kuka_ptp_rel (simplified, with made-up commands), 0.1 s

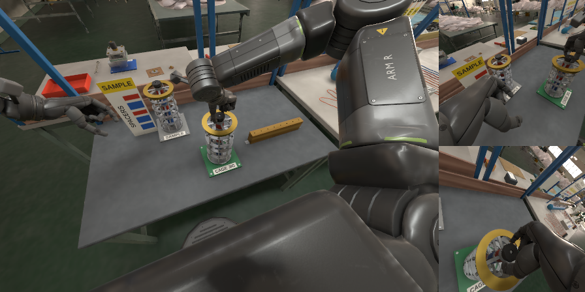R joints 117 30 -119 115 76 -91 130, 450 -173 297, -1 0 -100, 66 -75 0, 30, tips 15 16 124, 15 78 126, 6 44 71, -10 41 63, -22 40 56. L joints 62 53 -45 98 96 -71 16, 483 184 341, -25 -44 -86, -87 50 -1, 28, tips 15 -17 124, 15 -77 125, 6 -44 74, -10 -40 66, -22 -39 60. Torso joints 341. Base. Head -21 54. Camera 67 -24 682, 53 -21 -82, -36 -93 1

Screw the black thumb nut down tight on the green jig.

R: PTP_REL {A1 1.09, A2 3.70, A3 -1.13, A4 2.20, A5 -3.43, A6 6.59, A7 -9.71}
R: GRIP(30.9)
L: PTP_REL {A1 0.02, A2 0.00, A3 0.02, A4 -0.08, A5 0.05, A6 -0.03, A7 -0.07}
L: GRIP(28.2)
